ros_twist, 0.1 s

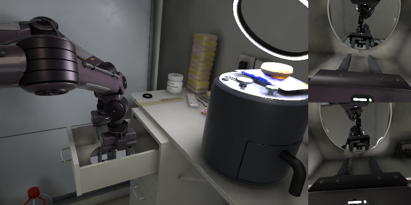R 554 -78 46, 1 -12 -99, 100 0 1, 51. L 554 115 46, 1 12 -99, -100 0 -1, 48. Camera 380 -643 541, 42 82 -40, 90 -43 6

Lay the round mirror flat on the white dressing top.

right_twist: {linear: {x: -0.004, y: -0.002, z: -0.008}, angular: {x: 0.00, y: 0.00, z: 0.00}}
right_gripper: {position: 0.084}
left_twist: {linear: {x: -0.003, y: 0.002, z: -0.010}, angular: {x: 0.00, y: 0.00, z: 0.00}}
left_gripper: {position: 0.081}
